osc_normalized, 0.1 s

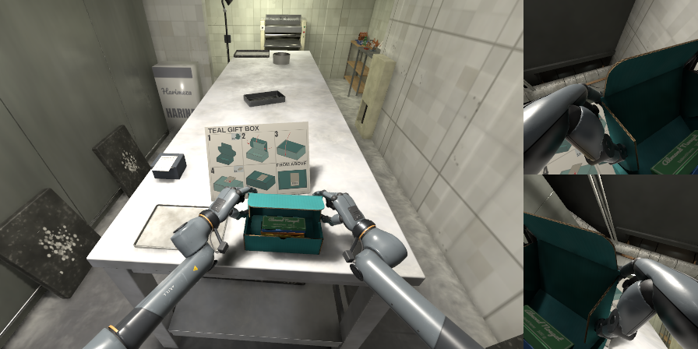R 664 -159 152, 65 50 -57, 57 19 80, 34, tips 17 12 123, 27 82 125, 6 44 74, -13 40 66. L 670 69 154, 61 -54 -58, -56 22 -80, 34, tips 18 -12 124, 27 -80 125, 6 -44 75, -13 -40 67. Base. Head 3 38. Camera 135 4 683, 79 4 -61, 5 -100 0

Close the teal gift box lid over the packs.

[-0.007, 0.001, 0.000, 0.002, -0.014, -0.005, 0.30, 0.000, 0.000, 0.000, 0.000, 0.000, 0.000, 0.000, 0.000, 0.000, 0.000, 0.000, 0.000, -0.002, -0.001, -0.005, -0.001, -0.010, -0.003, 0.30, 0.000, 0.000, 0.000, 0.000, 0.000, 0.000, 0.000, 0.000, 0.000, 0.000, 0.000, 0.000, 0.000, 0.000, 0.000, 0.000, 0.000]
